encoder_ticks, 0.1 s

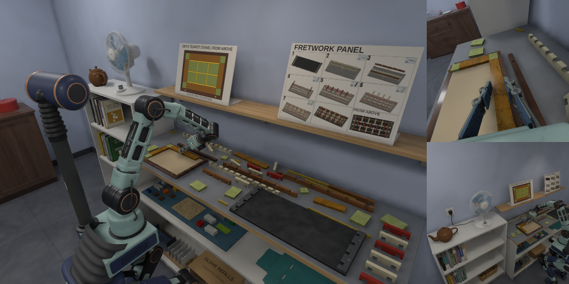R joints -5 27 -11 102 61 74 55, 516 191 30, 0 79 -61, 100 0 0, 33. Torso joints 119. Base. Camera -298 -830 694, 64 63 -43, 68 -73 -4
1992,2353,1925,3204,2737,2886,2669,33,119,0,0,2048

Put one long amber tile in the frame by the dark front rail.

1991,2350,1925,3211,2741,2880,2669,48,119,0,0,2048
